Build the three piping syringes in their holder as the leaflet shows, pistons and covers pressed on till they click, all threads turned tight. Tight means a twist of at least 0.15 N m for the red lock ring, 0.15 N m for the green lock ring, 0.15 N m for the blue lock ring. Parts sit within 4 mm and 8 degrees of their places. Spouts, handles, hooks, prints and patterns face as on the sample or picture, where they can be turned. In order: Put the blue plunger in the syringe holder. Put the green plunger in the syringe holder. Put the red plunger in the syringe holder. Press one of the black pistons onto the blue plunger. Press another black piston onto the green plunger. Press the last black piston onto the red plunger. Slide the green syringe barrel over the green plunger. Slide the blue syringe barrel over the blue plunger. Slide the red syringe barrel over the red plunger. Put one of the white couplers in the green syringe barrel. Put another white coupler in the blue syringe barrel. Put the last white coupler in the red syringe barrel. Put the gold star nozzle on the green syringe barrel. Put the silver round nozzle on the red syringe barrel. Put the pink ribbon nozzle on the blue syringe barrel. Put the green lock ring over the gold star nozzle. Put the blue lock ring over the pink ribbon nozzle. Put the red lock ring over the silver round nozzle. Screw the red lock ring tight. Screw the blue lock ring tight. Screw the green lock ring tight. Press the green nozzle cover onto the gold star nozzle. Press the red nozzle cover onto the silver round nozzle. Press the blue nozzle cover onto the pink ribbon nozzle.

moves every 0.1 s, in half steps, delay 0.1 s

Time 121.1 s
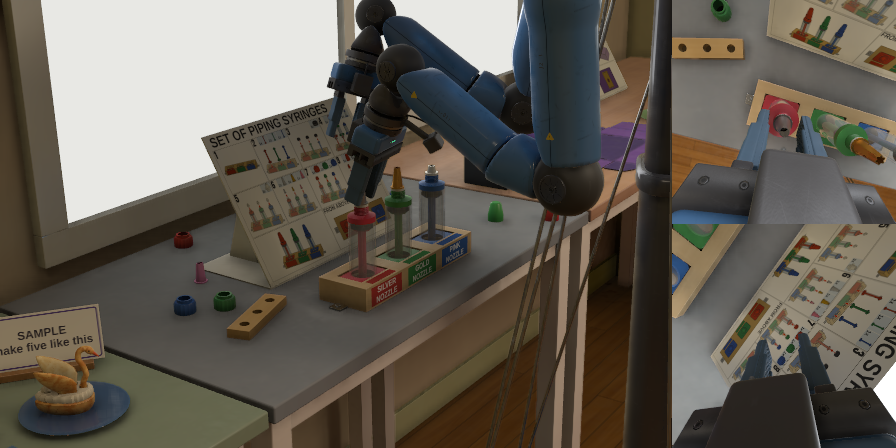C519 R499624723469593482408466480034e583610717 L506633659471594518552500586035e578611602

L499458496
L494450490
L484458472500500500506
L469480446
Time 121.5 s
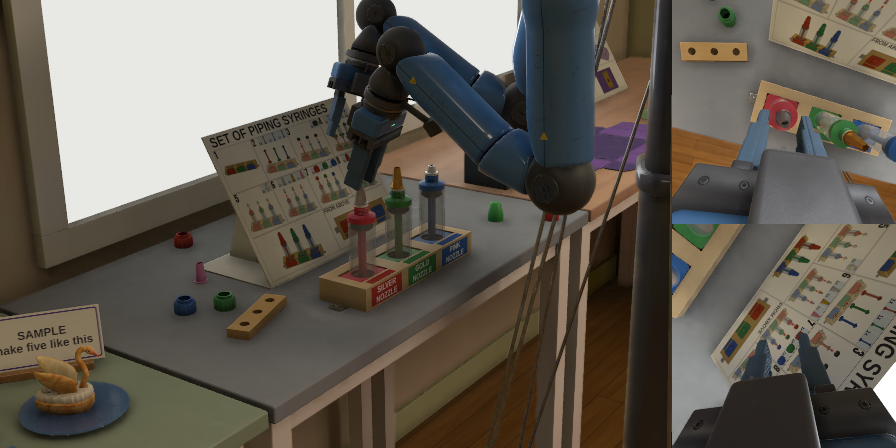C519 R499623723469593482408466480034e583610717 L505624658471594518552499586035e575611605

L458502423502500502500
L452520410501502504500
L455540414501502504500
L466562433501502504500
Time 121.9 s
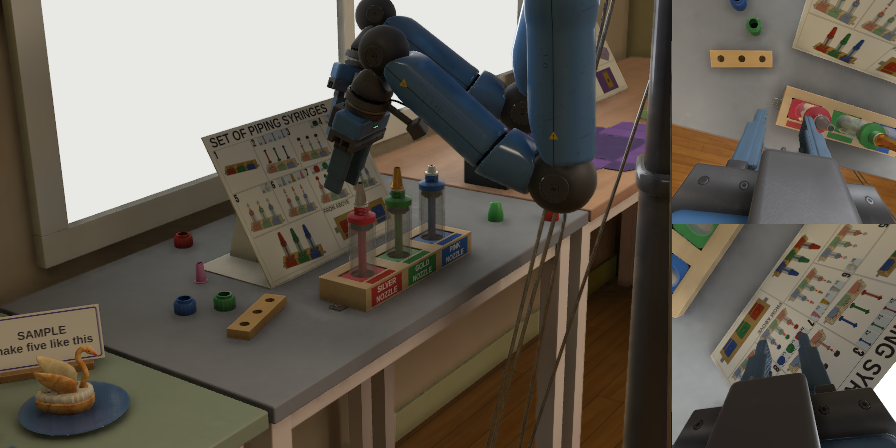C519 R499624723469593482408466480034e583610717 L497624643470593520552499585041e577611606

L478566458
L490554481500500502500
L497534495
hold
